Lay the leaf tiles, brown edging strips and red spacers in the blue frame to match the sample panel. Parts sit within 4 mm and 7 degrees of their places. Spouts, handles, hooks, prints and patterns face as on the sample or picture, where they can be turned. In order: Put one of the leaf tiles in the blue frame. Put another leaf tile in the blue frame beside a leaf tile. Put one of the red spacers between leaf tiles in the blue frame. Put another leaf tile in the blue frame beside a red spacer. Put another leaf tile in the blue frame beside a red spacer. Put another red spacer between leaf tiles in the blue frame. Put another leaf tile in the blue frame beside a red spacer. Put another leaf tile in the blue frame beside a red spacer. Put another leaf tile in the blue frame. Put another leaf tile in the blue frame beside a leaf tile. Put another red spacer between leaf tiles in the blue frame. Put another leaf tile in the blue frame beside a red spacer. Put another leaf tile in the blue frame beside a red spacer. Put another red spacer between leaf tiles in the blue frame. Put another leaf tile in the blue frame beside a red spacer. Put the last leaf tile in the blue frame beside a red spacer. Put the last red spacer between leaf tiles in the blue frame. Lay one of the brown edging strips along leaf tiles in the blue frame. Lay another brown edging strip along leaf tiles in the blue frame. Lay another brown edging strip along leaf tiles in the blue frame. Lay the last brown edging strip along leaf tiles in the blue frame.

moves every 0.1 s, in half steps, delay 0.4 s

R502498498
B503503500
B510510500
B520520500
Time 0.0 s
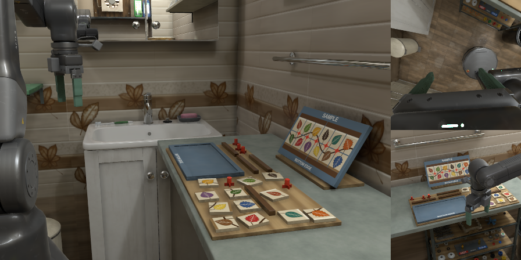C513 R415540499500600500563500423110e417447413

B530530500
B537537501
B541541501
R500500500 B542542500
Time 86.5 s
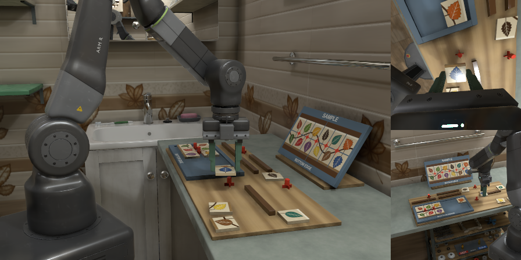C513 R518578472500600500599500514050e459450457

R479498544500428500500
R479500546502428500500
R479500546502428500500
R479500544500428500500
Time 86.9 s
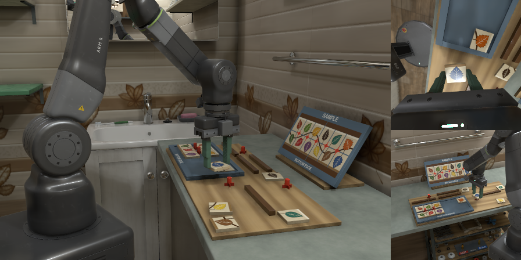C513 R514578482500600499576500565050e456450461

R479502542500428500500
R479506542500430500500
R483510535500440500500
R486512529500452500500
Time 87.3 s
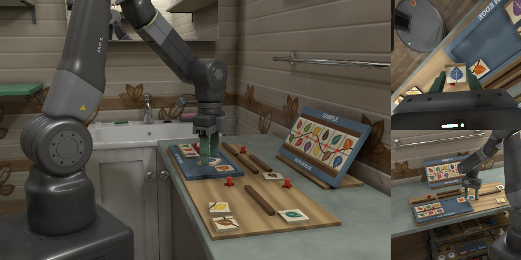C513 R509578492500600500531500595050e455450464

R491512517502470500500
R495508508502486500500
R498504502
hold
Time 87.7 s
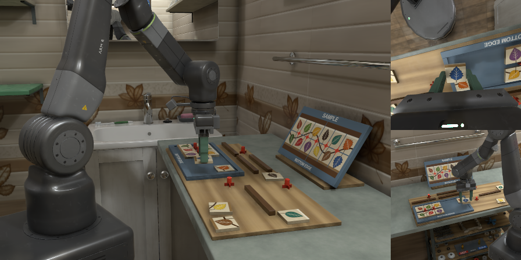C513 R506581500500600499485501599050e454451469

R500498498500500500500
R498498498
hold
hold
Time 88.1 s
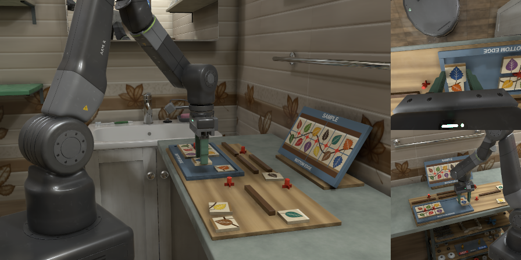C513 R505582502500600500478500598050e455452470

hold
R500500496
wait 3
R500510500
R500522500
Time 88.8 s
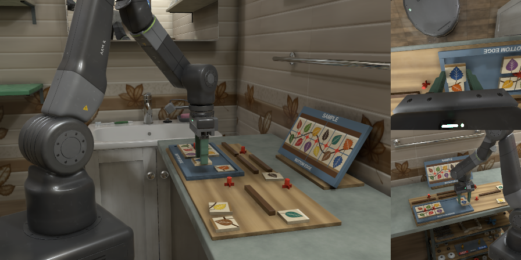C513 R505582501500600500478500598050e455452470

R500526498
R498520498
R500514496
R500508496
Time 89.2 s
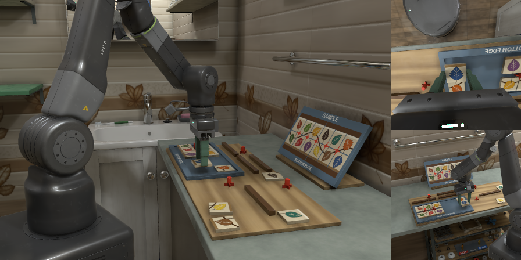C513 R505585501500600500478500598050e456453472

R500504496
R500502496500500500504
hold
hold
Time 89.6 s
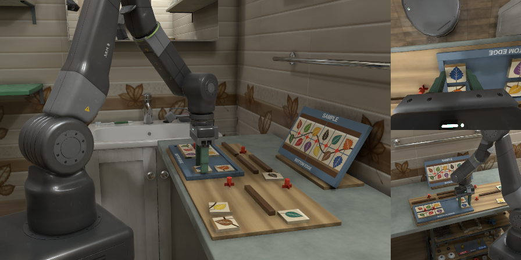C513 R505588501500600500478500598050e459454474

hold
hold
hold
R498492500
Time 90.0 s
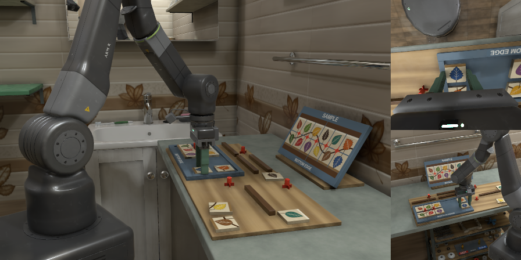C513 R505589500500600500478500598054e459454474

R498482498
R502474496
R505468492
R516466477500504500500
R531470457500508500468
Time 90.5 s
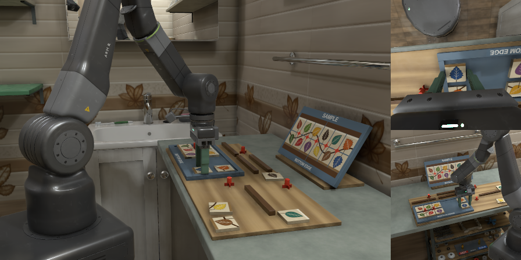C513 R505587500500600500478500598054e458454473

R548484440500510500500
R557498429500512500500
R555506432500512500500
R544510442500510500500
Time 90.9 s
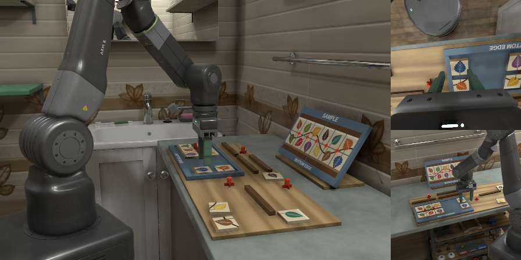C513 R509580495500600500481500598054e456451467

R527510462
R513506481498502498500
R504502494
hold
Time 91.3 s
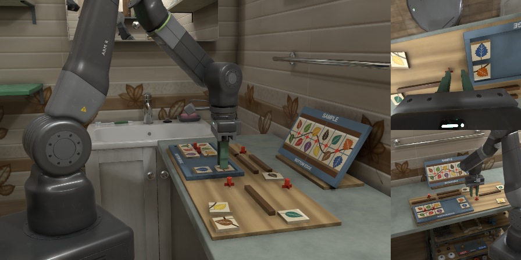C513 R521581481500600501490499599022e463453463

hold
hold
R498514500
R498526500
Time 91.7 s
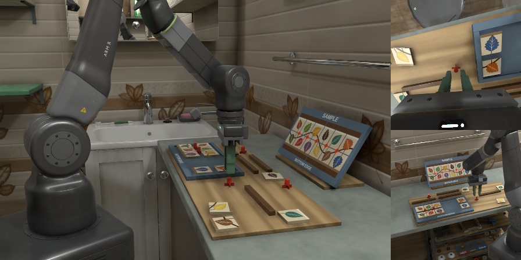C513 R523582479500600500491500600022e465453462

R498526500
R498520500
R498512498
R500506498500500500487
hold
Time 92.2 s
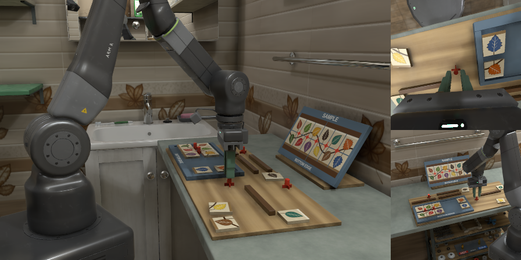C513 R523587479500600500491500600022e468455464

hold
R498498500
R498496500
R498488500
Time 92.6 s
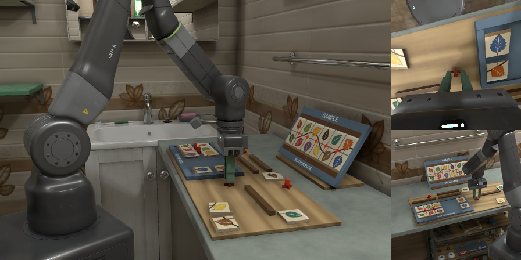C513 R523588479500600500491500600014e469456465

R498480500500500500497
R496468502
R495458508
R486456531502496500500
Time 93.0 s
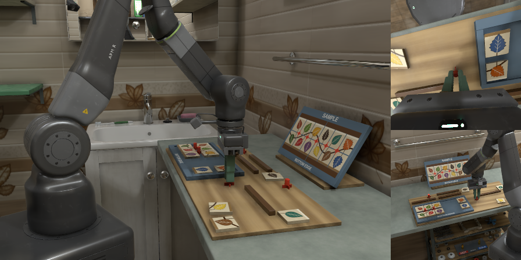C513 R523587479500600500491500600011e468455465

R478462558502492500500
R468480583500490500500
R462498599500488500500
R463510595500488500500
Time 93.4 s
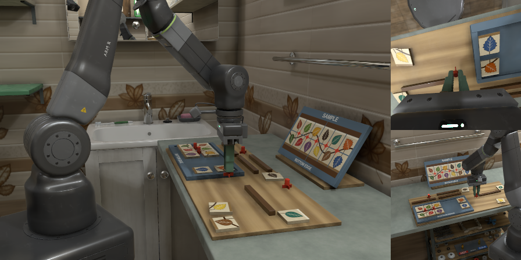C513 R522579482500600500490500599011e462452463

R470518579500490500500
R480518550
R490512525
hold
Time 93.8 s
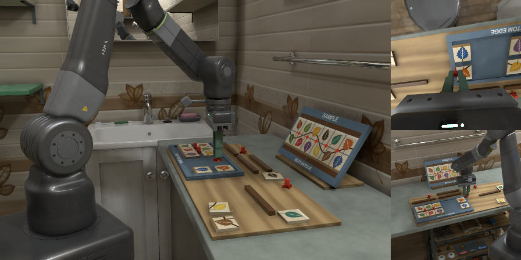C513 R514578502500600500481500598011e458453470

R498500500
hold
R498500498500498500500
hold
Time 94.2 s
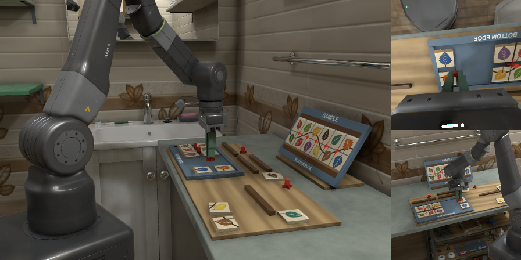C513 R512581509500600500479501598011e459455475

hold
R500508500
R500516500
R500518498
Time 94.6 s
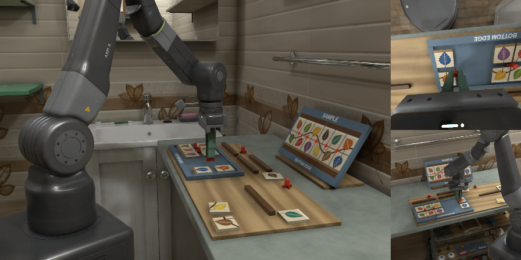C513 R512581509500600500478500598011e459455475

R500516498
R500512496
R500508496
R500504496
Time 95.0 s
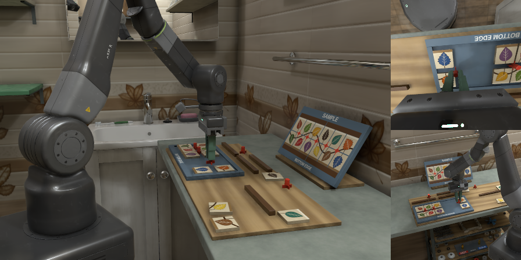C513 R512584509500600500478500598011e460456476

R500502498502500500507
hold
hold
hold
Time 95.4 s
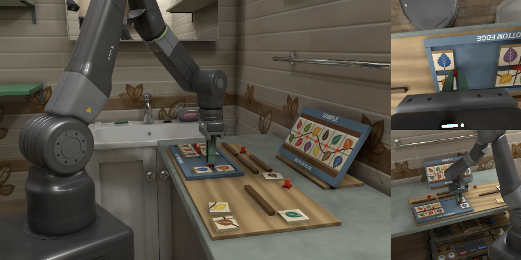C513 R512586509500600500478500598011e461457477

hold
hold
hold
hold
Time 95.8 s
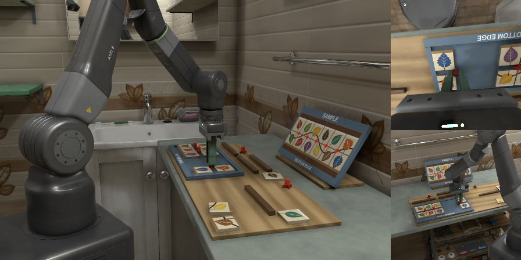C513 R512586509500600500478500598018e462457477

R498494498
R498486498500502500500
R500480494
R499474488500506500500
R500474468500516500500
R501478442500530500540
R503484411500546500540
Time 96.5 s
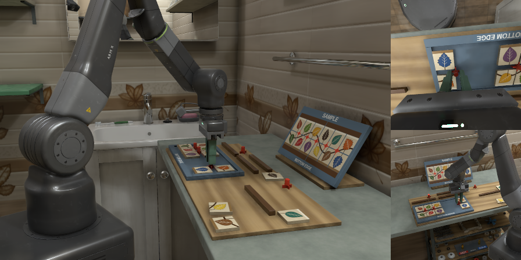C513 R512585509500600500479500598018e460456476

R503492389500556500540
R503498379500562500540
R504498375498564500540
R504498375498566500526
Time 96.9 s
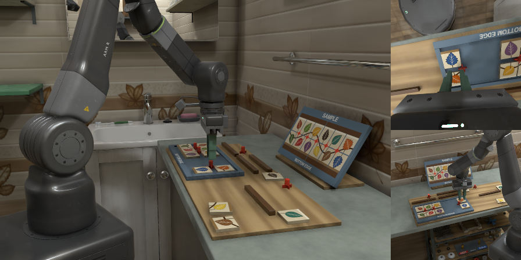C513 R513580499500600500496500600018e457452467

R504500375498566500500
R504500375498566500500
R504500375498564500500
R504506375498564500500
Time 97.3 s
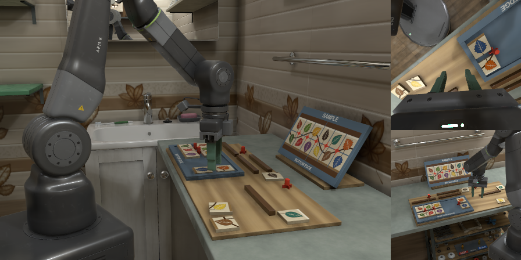C513 R514579473500600501542500591060e456449456

R505512379498564500500
R504518395498554500500
R502522418498542500500
R502520450498528500500
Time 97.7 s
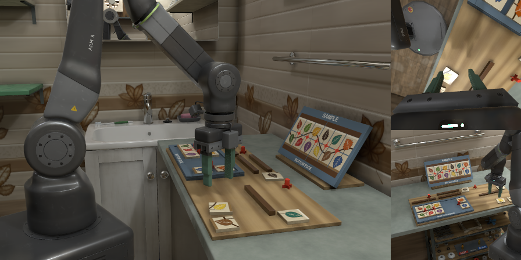C513 R515579446500600501581500559060e458448446

R502514476498514498500
R499508490
hold
hold
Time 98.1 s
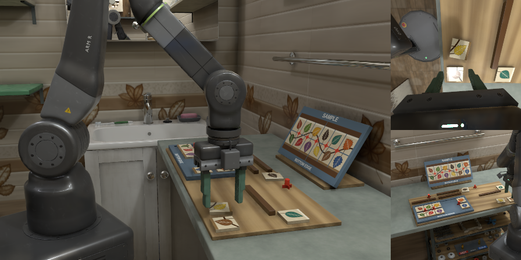C513 R515583425499600501597500525060e464450440

hold
hold
hold
R500500504
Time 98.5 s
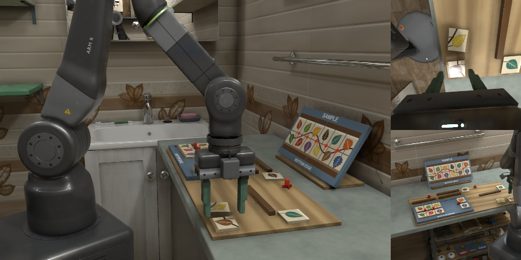C513 R516585423500600500598500522060e465451439

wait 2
R498498500
hold
R498500500
R498512500
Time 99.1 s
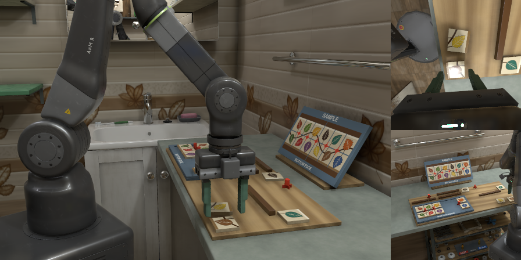C513 R516585423500600500598500522060e465451439

R498524500
R498524500
R498518502
R498510502
R498506500500500500488
hold
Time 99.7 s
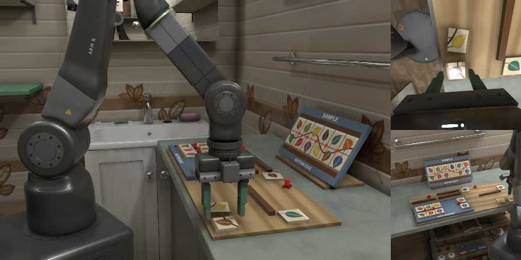C513 R516588423500600500598500522060e469452439

hold
hold
R500496502
R500488502
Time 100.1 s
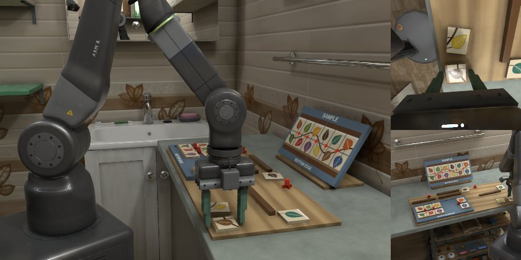C513 R516591423500600500598500522060e470453439

R498480500
R496468502
R497458510
R494456531
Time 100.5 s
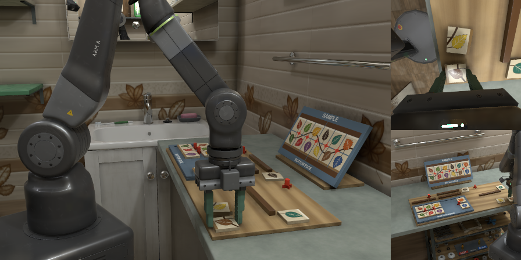C513 R516590423500600500598500522050e470452439

R490460553
R486474579
R484488600
R485496612500500502500
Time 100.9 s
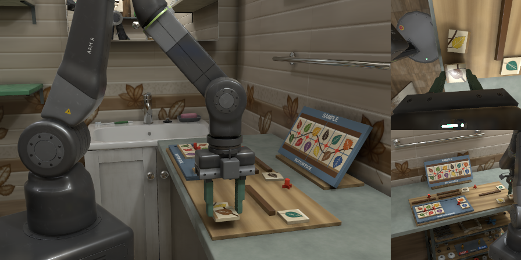C513 R515583425500600500598500522050e461449441

R485498614
R483500614
R483500614
R483500616
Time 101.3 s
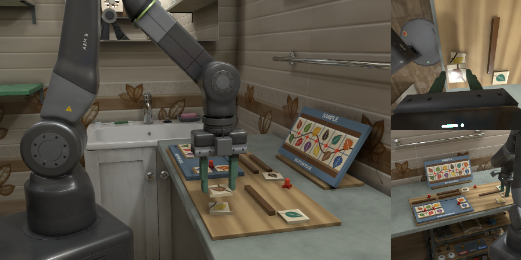C513 R513578443500600499598500522050e454447447

R483500616
R483500614
R485500614502500502500
R485504614
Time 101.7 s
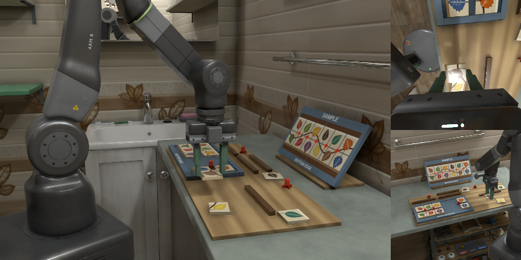C513 R509578468500600499598501522050e452448455

R485508612
R485512595
R488514575
R494512547
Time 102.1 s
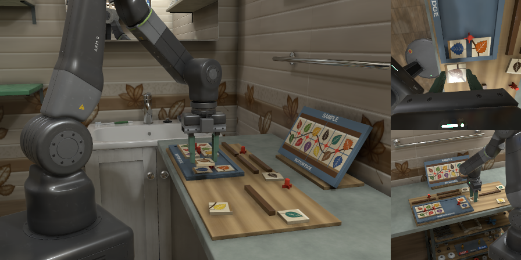C513 R505578493499600499598501522050e453450466

R498510522
R499504508
hold
hold
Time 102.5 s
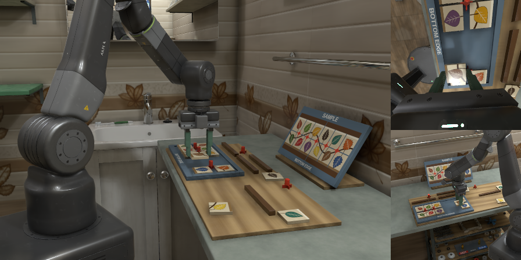C513 R502581513499600499598501522050e454454475

hold
hold
hold
R500498496
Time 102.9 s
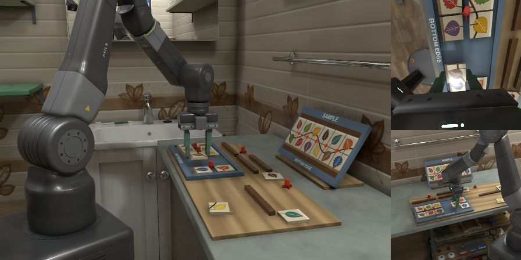C513 R502582514499600500598501522050e455454476

hold
R500498496
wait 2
R500512498
R500524498
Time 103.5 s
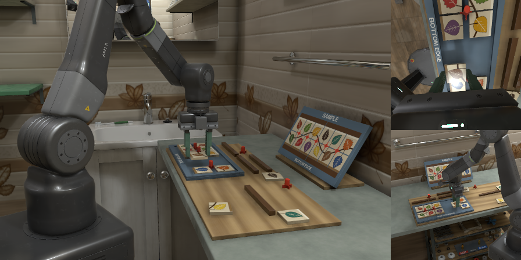C513 R502582514499600500598501522050e455454476

R500526498
R498520498
R498514496
R500508496
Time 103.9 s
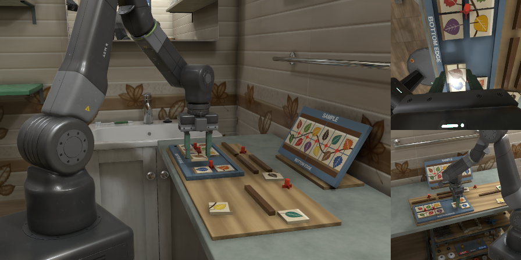C513 R503585514499600500598501522050e456455478

R500504496
R500502496500500500504
hold
hold
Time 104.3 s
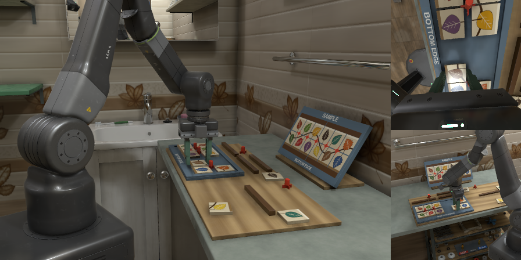C513 R503588514499600500598501522050e458456480

hold
hold
hold
hold
